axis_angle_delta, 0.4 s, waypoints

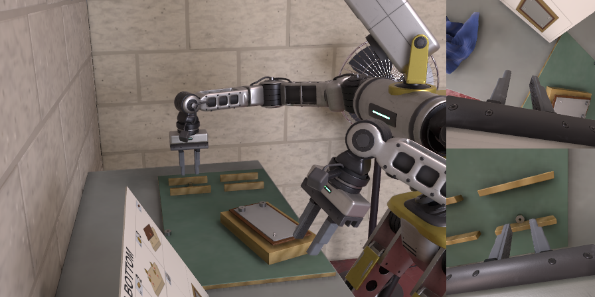R 501 -399 60, 0 0 -100, 100 -7 0, 31. L 404 281 165, 39 -17 -90, 23 -93 28, 33. Base. Camera 718 1004 585, -21 -93 -31, -97 23 -2

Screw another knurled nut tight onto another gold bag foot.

right position: -0.1 0.3 -3.6; rotation: -0.62 -0.44 -0.65 0.1
left position: 0.0 0.0 0.0
base: 0.0 0.0 0.0
